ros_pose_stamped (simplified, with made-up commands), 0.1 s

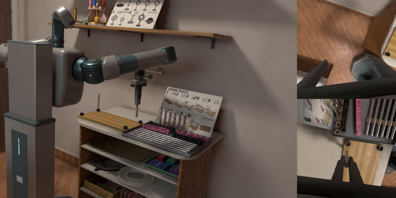R 602 -181 158, 0 -1 -100, -100 5 0, 15. L 419 481 260, 0 0 -100, 39 -92 0, 128. Base. Camera -956 -1132 602, 85 47 -22, 50 -86 8
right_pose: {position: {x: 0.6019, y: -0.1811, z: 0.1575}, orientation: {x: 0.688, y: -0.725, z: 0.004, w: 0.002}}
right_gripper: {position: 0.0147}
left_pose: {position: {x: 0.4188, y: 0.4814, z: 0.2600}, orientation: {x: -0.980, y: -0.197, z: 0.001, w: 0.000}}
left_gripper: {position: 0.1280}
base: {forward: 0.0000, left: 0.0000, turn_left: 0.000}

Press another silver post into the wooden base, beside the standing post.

right_pose: {position: {x: 0.5744, y: -0.1173, z: 0.1577}, orientation: {x: 0.689, y: -0.725, z: 0.001, w: 0.000}}
right_gripper: {position: 0.0000}
left_pose: {position: {x: 0.4189, y: 0.4814, z: 0.2602}, orientation: {x: -0.980, y: -0.198, z: 0.001, w: 0.000}}
base: {forward: 0.0000, left: -0.0002, turn_left: 0.000}
